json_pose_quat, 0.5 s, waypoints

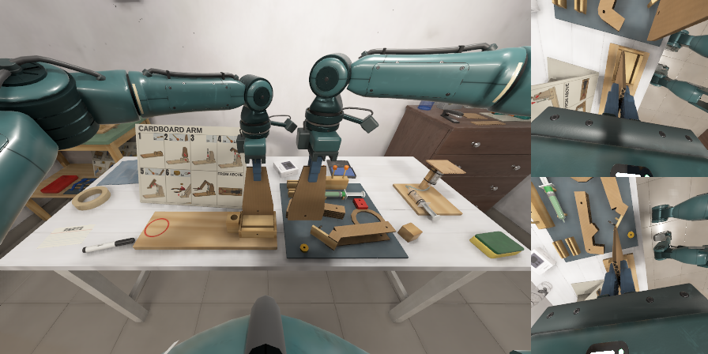R 452 -111 257, -1 -1 -100, -100 0 1, 6. L 502 23 219, -1 0 -100, -100 0 1, 6. Base. Head 0 38. Camera 116 0 514, 79 0 -62, 0 -100 0
{"right": {"position": [0.452, -0.111, 0.257], "rotation": [0.006, 0.706, -0.708, -0.001], "gripper": 0.006}, "left": {"position": [0.502, 0.023, 0.219], "rotation": [0.003, 0.708, -0.706, -0.001], "gripper": 0.006}, "base": [0.000, 0.000, 0.000], "head": [0.001, 0.664]}

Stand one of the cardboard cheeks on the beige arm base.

{"right": {"position": [0.451, -0.112, 0.257], "gripper": 0.000}, "left": {"position": [0.502, 0.023, 0.187], "rotation": [0.005, 0.707, -0.707, 0.002], "gripper": 0.000}}
